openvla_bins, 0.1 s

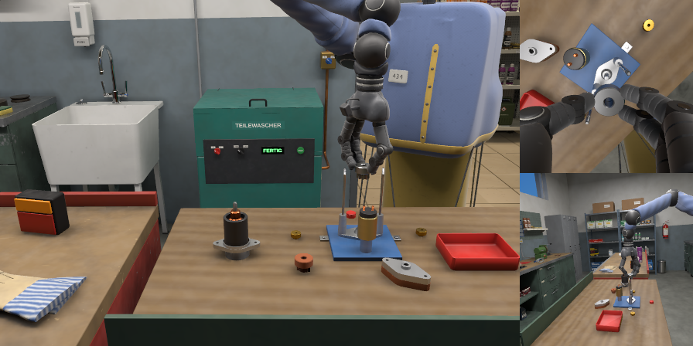R 252 -24 1133, 2 94 34, -54 -28 80, 30, tips 0 -26 176, 15 27 178, -15 27 178. Base. Camera 578, -2 -94 -34

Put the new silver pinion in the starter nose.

128 141 133 128 128 128 26 128 128 128 128 128 128 128 128 128 128 128 128
